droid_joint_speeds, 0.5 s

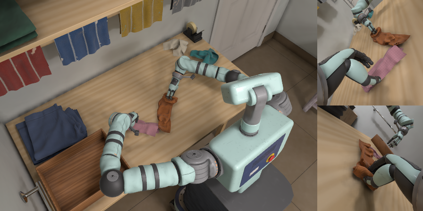R joints 69 27 -46 54 141 -97 -56, 547 -34 819, -11 27 -96, -36 89 29, 5, tips 12 31 103, 17 48 105, 4 49 104. L joints 70 92 -66 116 119 -48 -10, 474 266 912, 0 0 -100, -56 83 0, 37, tips 13 -14 104, 18 -64 105, 3 -64 105. Torso joints 194. Base. Camera -114 575 2052, 44 -35 -83, -60 -80 2

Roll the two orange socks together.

[0.01, 0.01, -0.02, 0.05, -0.05, 0.03, 0.04, 0.90, -0.004, -0.031, 0.011, 0.001, 0.018, 0.009, 0.000, 0.006, 0.003, 0.00, 0.00, 0.00, 0.00, 0.00, 0.00, 0.00, 0.54, 0.000, 0.000, 0.000, 0.000, 0.000, 0.000, 0.000, 0.000, 0.000, 0.000, 0.000, 0.000, 0.000]
